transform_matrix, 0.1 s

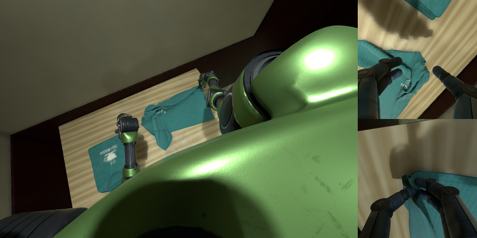R 565 -569 42, 9 0 -100, -99 7 -9, 0, tips 0 -8 144, 12 4 146, -12 5 146. L 463 102 223, 17 0 -98, 92 35 16, 54, tips 0 36 145, 12 -35 146, -12 -35 146. Base. Camera 81 -31 975, 31 -19 -93, -52 -85 0
right matrix: -0.068 -0.994 0.091 0.565 -0.998 0.069 0.000 -0.569 -0.007 -0.091 -0.996 0.042; gripper: 0.000; thumb: 0.000 -0.008 0.144; index: 0.012 0.004 0.146; middle: -0.012 0.005 0.146
left matrix: -0.339 0.924 0.175 0.463 0.938 0.345 -0.004 0.102 -0.065 0.163 -0.985 0.223; gripper: 0.054; thumb: 0.000 0.036 0.145; index: 0.012 -0.035 0.146; middle: -0.012 -0.035 0.146
base: 0.000 0.000 0.000

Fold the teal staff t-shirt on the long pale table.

right matrix: -0.068 -0.994 0.091 0.565 -0.998 0.069 0.001 -0.569 -0.007 -0.090 -0.996 0.042; thumb: 0.000 0.018 0.127; index: 0.012 -0.016 0.134; middle: -0.012 -0.016 0.134
left matrix: -0.311 0.936 0.165 0.470 0.948 0.318 -0.014 0.095 -0.065 0.153 -0.986 0.215; gripper: 0.045; thumb: 0.000 0.031 0.145; index: 0.012 -0.030 0.147; middle: -0.012 -0.030 0.146
